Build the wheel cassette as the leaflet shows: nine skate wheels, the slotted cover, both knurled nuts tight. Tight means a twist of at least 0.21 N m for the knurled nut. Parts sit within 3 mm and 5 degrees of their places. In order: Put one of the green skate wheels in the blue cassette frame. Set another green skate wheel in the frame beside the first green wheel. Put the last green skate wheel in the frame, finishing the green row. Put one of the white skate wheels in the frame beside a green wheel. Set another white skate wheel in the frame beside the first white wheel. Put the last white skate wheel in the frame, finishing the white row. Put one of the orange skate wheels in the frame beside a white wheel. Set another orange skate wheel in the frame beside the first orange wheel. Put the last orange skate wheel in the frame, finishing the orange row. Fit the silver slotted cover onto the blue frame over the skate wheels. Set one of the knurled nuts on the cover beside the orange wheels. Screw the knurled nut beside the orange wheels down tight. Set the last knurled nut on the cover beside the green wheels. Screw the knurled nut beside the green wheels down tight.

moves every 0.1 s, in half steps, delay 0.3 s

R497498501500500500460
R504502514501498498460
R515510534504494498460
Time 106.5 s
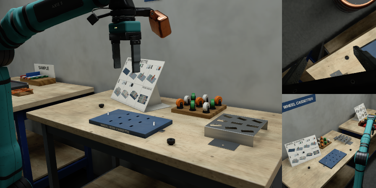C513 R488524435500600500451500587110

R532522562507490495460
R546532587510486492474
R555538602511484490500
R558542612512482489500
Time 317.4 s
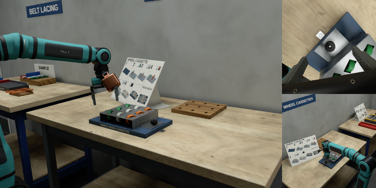C513 R451579566506600505595492531110

R465444469510500488500
R480466482506500493500
hold
hold
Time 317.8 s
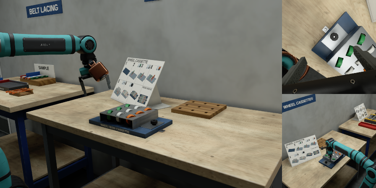C513 R443565559517598514593480530110

hold
hold
hold
hold
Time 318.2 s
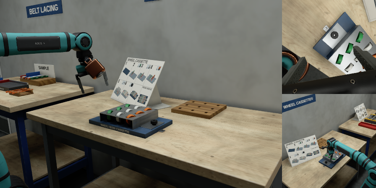C513 R441562558518597516593478529110

R496498499
hold
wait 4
R498498499
hold
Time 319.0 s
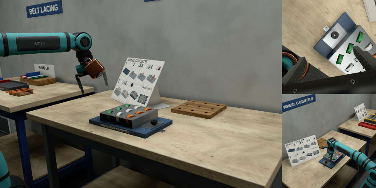C513 R441562558518597516593478529110

hold
hold
hold
hold
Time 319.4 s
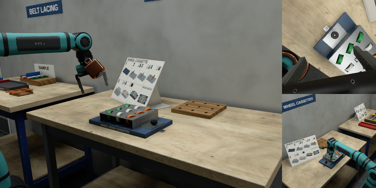C513 R441562558518597516593478529110

done
